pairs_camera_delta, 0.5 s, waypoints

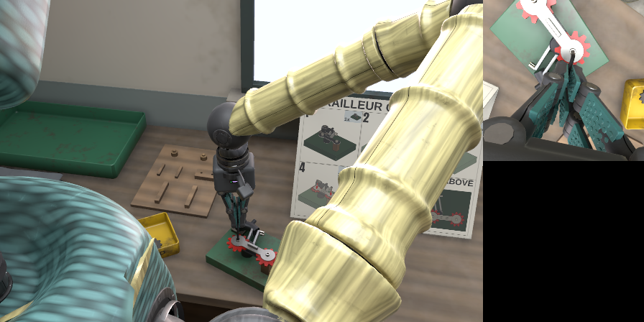R -8 113 1104, 5 77 63, -100 5 2, 3. Camera 897, -1 -78 -62

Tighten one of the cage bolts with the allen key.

position x=+5 y=+2 z=+1 rotation rx=+0.2 ry=+6.7 rz=+5.0 grip=-3
